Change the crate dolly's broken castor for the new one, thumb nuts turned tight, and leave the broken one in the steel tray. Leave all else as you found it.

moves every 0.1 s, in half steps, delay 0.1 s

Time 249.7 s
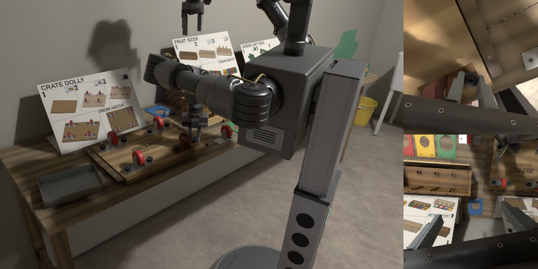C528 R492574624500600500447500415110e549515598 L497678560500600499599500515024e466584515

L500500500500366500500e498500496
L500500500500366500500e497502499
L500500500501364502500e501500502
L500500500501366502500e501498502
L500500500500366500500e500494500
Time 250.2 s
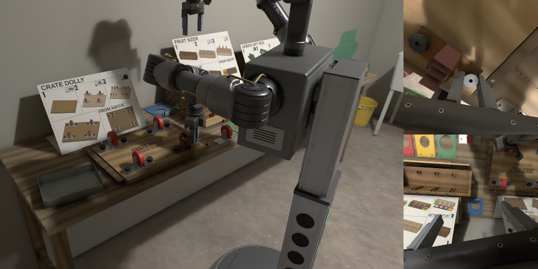C528 R492574624500600500447500415110e549515598 L497678560500600500530500596024e466584515

L500500500500366500500e498502501
L500500500500366500500e500498500
L499500498500366500500e497504499
L499500498500366500500e498498501
L499500498500366500500e497504499
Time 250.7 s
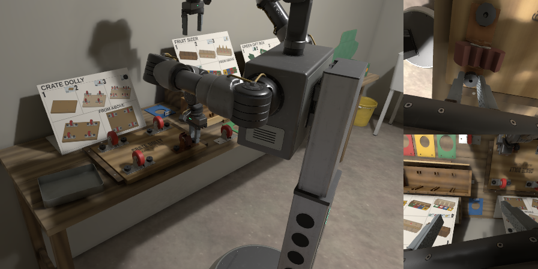C528 R492574624500600500447500415110e549515598 L497678561500600500428500570024e466584515

L499500498498366501500e503498501
L499500498500372500500e498502501
L499500498500408500500
L501500497500450500510
L501500497500482500507
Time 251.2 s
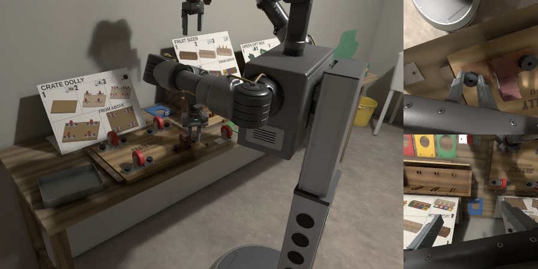C528 R492574624500600500447500415110e549515598 L497678561500600500403500475024e466584515

hold
hold
L500500500500508500500
L501500502500550500500
L501500502500596500500e507474508
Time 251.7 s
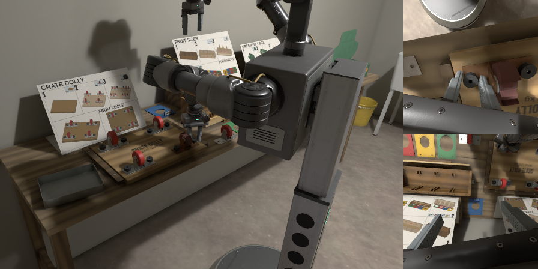C528 R492574624500600500447500415110e549515598 L497678560500600500405500469031e466585514

L500498500500628500500
L499498498500636500500
L500500500500638500500e513464510
L500500500500636500500
L500500500500636500500
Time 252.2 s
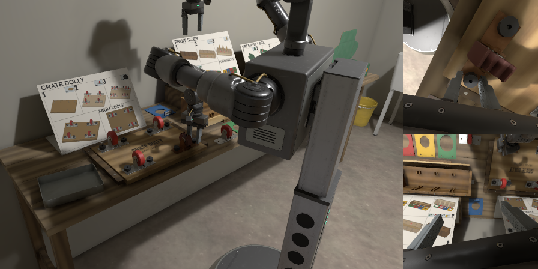C528 R492574624500600500447500415110e549515598 L497678560500600500419500559031e468578516

L502500499500636500500
L500500500500638500500e509482505
L500498500500634500500e503494501
L500498500500636500500e500500500
L500500500500636500500e500500500
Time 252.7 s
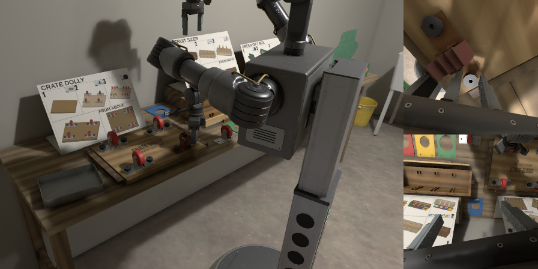C528 R492574624500600500447500415110e549515598 L497678561500600500528500596031e471573518

L500500500500638500500e497504499
L500500500500636500500
L500500500500636500500e494502496
L499500498500638500500e497500497
L500500500500636500500e497502497
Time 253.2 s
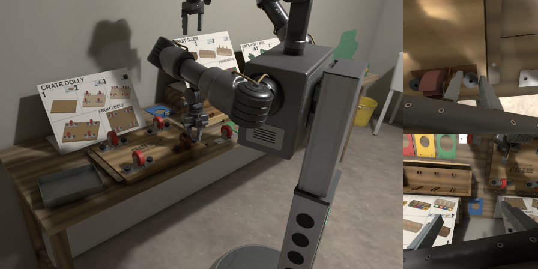C528 R492574624500600500447500415110e549515598 L497678561500600500596500527031e471572518

L499500498500636500500e500500500
L502500499500636500500e500498500
L502500499499636498500e500502500
L500500500500636500500e503496501
L500500500500638500500e500500500
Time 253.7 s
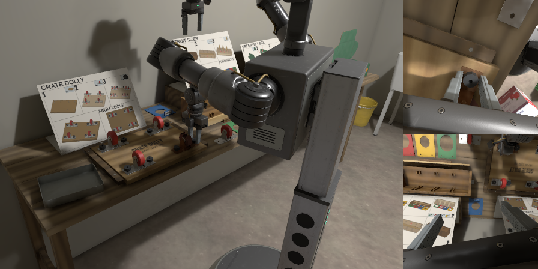C528 R492574624500600500447500415110e549515598 L497678560500600500567500425031e471573518

L500498500500638500500
L500500500500628500489
L500500500500586500500
L500500500500540500500
hold
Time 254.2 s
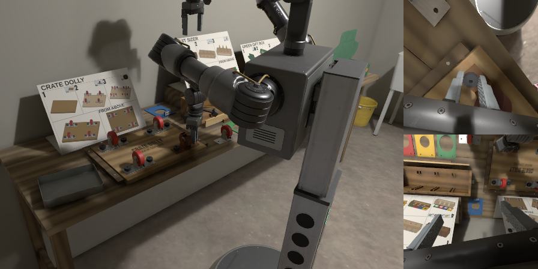C528 R492574624500600500447500415110e549515598 L497678561500600500471500404026e472570519

hold
L500498500500498500494
hold
hold
hold
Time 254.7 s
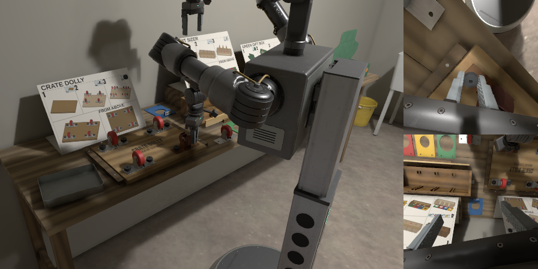C528 R492574624500600500447500415110e549515598 L497678561500600500467500405025e472570519

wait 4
L502496499500450500500
L502496499500402500500
L502496499500368500500
L502496499500364500500
L502496499500362500500
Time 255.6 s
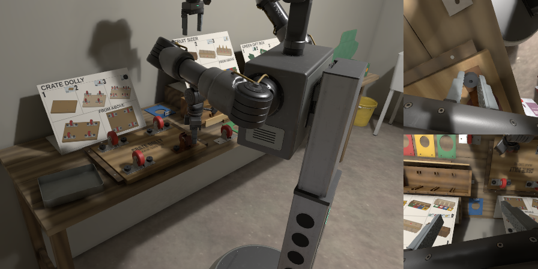C528 R491574624500600500447500415110e549515598 L497678561500600500517500401025e470573518

L500496500500364500500
L500494500500364500500
L500494500500364500500
L500494500500364500500e490526491
L500494500500364500500e494508496
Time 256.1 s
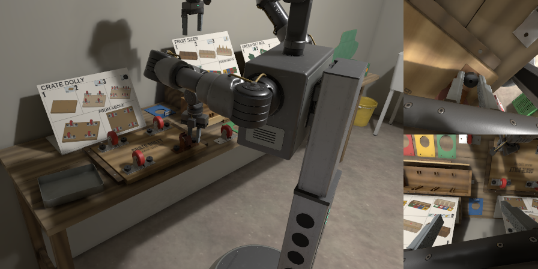C528 R491574624500600500447500415110e549515598 L497678560500600499596500473025e467582516

L500494500500364500500e497494499
L500494500501362502500e500492500
L500494500501364502500e499498498
L500494500500364500500e497494499
L500494500500364500500e499494498
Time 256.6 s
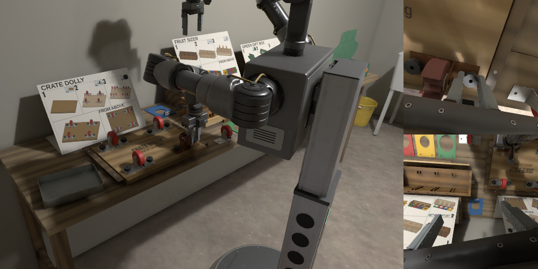C528 R492574624500600500447500415110e549515598 L497678560500600500566500575025e466584515

L500494500500364500500e497496499
L500492500498362501500e498500501
L500492500498364501500e501494502
L500492500498364501500e503492501
L500492500501364502500e498492501
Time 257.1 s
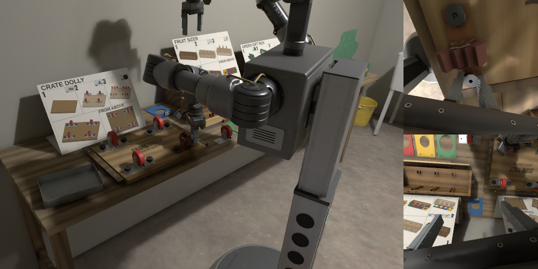C528 R491574624500600500447500415110e549515598 L497678561501600500461501592025e466584515

L502494499501364502500e500496500
L502500499500364500500e497506499
L500502500499366498500e500496500
L499500498500372500500
L499500498500414500500e499500498
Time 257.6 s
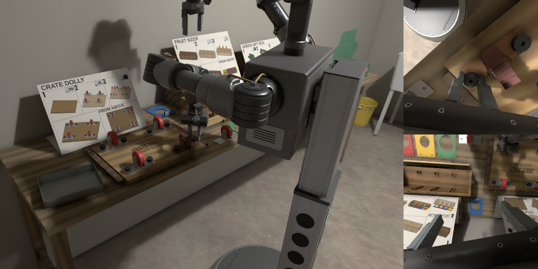C528 R492574624500600500447500415110e549515598 L497677561500600500400500505025e466583515

L502500499500460500500
hold
hold
hold
hold
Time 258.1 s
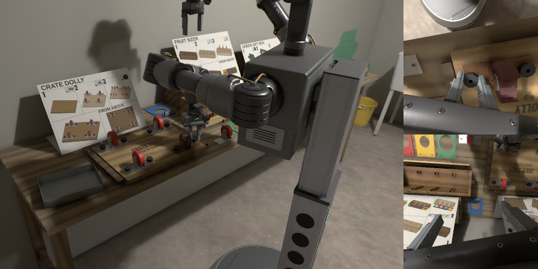C528 R492574624500600500447500415110e549515598 L497677561500600500405500468025e466583515

L498482501
L493468505
L476470525
L460488545
L450502553
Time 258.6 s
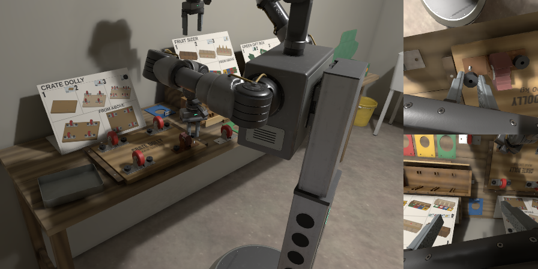C528 R492574624500600500447500415110e549515598 L494673563500600500405500468025e466580515

L457510548
L472518533
L485526517
L494528507
L498528501500500500511
